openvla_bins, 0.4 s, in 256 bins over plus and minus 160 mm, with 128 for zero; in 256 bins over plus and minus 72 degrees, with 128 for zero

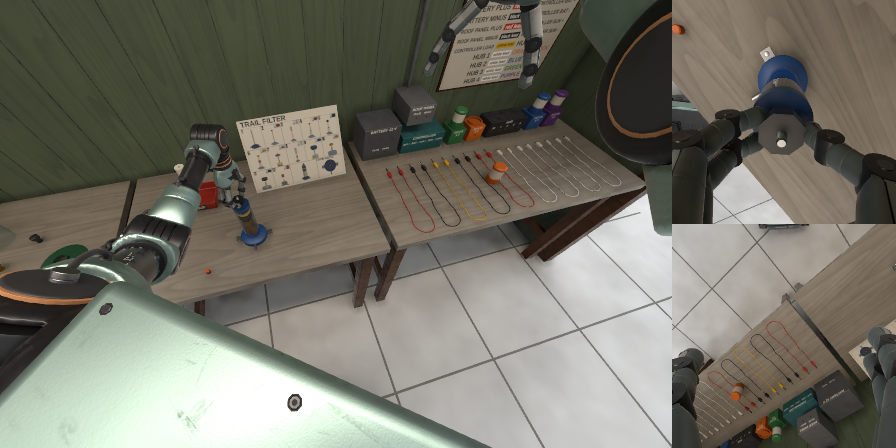R 228 -250 419, 0 59 81, -93 -30 22, 126, tips 0 -75 146, 12 74 147, -12 74 147. L -323 -83 853, 0 58 81, 30 -78 55, 27, tips 0 22 145, 12 -22 146, -12 -22 146. Base. Camera 865, 0 -58 -81

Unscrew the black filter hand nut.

128 128 128 128 128 128 255 128 128 128 128 128 128 128 128 128 128 128 128 128 129 129 72 128 149 135 128 110 133 128 111 132 128 128 128
